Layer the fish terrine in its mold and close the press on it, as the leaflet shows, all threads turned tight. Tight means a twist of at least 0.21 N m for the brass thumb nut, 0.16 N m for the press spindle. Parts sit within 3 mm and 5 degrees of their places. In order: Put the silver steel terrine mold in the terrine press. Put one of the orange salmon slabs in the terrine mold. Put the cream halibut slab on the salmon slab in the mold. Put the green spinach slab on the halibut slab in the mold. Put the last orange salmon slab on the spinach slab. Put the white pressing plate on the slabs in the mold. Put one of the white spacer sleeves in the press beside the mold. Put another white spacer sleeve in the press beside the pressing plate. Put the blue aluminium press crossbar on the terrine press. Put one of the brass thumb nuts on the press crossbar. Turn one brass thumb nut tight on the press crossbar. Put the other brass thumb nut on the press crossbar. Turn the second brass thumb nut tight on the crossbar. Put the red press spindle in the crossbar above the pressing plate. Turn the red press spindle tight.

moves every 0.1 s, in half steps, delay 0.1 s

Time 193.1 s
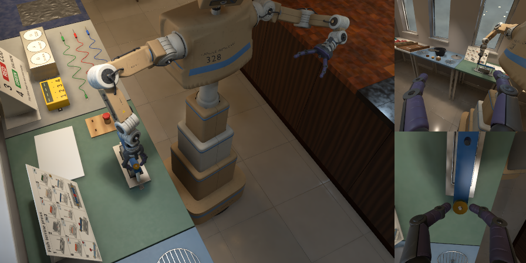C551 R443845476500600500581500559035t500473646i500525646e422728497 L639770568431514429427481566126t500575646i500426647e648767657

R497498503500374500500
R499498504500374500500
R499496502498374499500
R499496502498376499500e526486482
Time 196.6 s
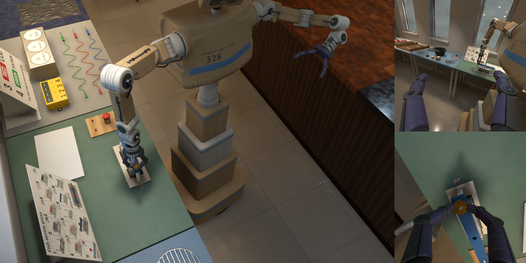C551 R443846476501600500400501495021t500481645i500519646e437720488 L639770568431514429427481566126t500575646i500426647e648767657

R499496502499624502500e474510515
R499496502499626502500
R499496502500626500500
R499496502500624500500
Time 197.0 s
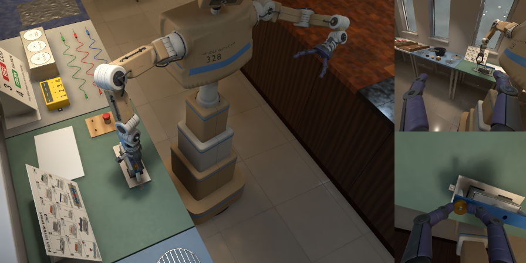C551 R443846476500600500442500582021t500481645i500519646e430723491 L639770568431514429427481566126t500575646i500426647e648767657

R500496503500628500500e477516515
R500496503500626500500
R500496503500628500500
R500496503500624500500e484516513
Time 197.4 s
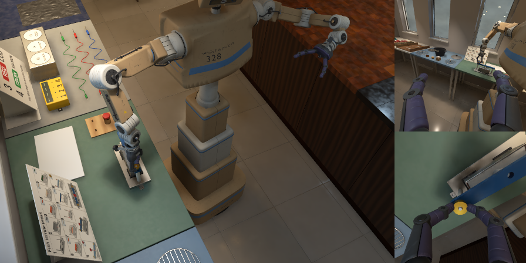C551 R443846476500600500527500596021t500481645i500519646e425726495 L639769568431514429427481566126t500575646i500426647e648766657

R500496503500626500500
R499496502500624500500
R499496502500624500500
R499496502500626500500e492510506
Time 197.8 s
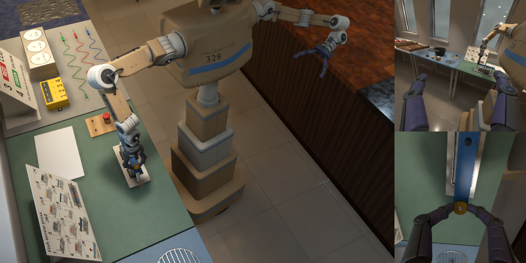C551 R443846476500600500587500550021t500481645i500519646e422728498 L639770568431514429427481566126t500575646i500426647e648767657

R499496502500626500500
R499498502500626500500
R499496502500626500500
R499496502500626500500
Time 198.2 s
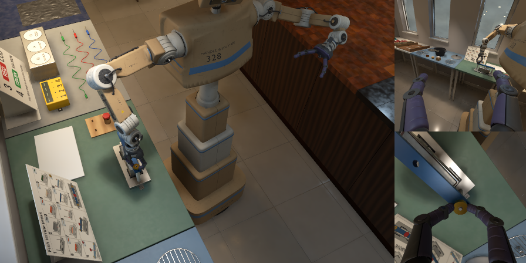C551 R443846477500600500589500455021t500481645i500519646e420731499 L639770568431514429427481566126t500575646i500426647e648766657

R499498502500626500500
R499496502500624500500
R499496502500628500500
R499496502500616500500
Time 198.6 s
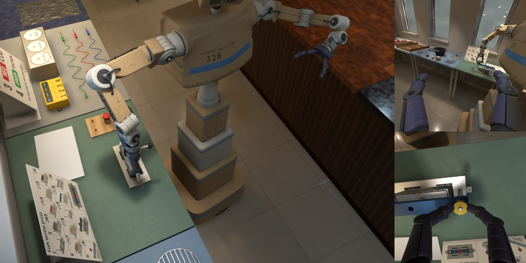C551 R443846476500600500520500402021t500481645i500519646e419732500 L639770568431514429427481566126t500575646i500426647e648766657

R499496502500578500500
R499496502500530500500
hold
hold
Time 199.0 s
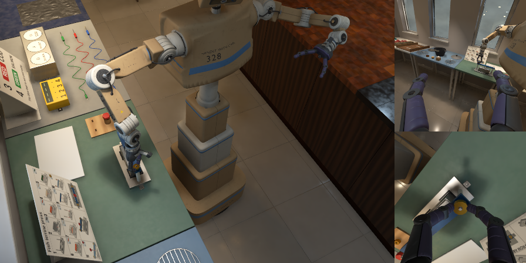C551 R443846476500600500465500406021t500481645i500519646e418733501 L639770568431514429427481566126t500575646i500426647e648766657

Rt500517493i500474489
Rt500506498i500491497
Rt500499500i500501500
Rt500497500i500503500
Rt500496500i500504500
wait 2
Rt500498500i500502500
hold
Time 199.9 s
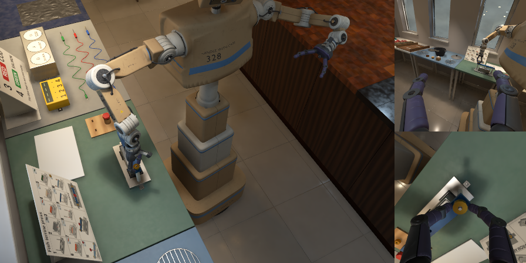C551 R443846476500600500465500406033t500475646i500524646e418732501 L639770568431514429427481566126t500575646i500426647e648766657

Ri500502500
R497498503500492500500
R497498503500452500500t500499500
R499498502500406500500e504494495
R499498502500380500500
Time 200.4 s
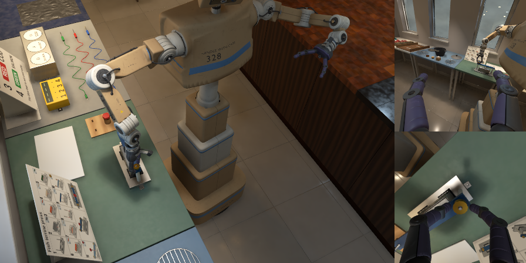C551 R443846476500600500486500401036t500474646i500526646e418732501 L639770568431514429427481566126t500575646i500426647e648766657

R499498502500374500500
R500496503498374499500
R500496503498376499500
R497498503500374500500
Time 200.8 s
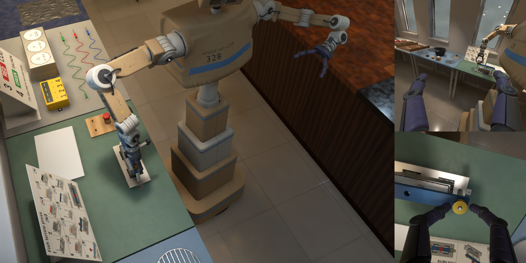C551 R443846476500600500567500426036t500473646i500526646e419731500 L639770568431514429427481566126t500575646i500426647e648766657

R499498502500374500500
R499498502500376500500e511492491
R500496503500374500500
R499496504500376500500
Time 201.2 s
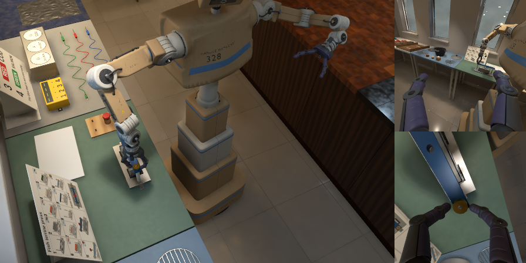C551 R443846476500600500600500506036t500473646i500526646e421730498 L639770568431514429427481566126t500575646i500426647e648767657

R499496502500374500500
R497498503500376500500
R497498503500372500500e517486486
R500498503500376500500
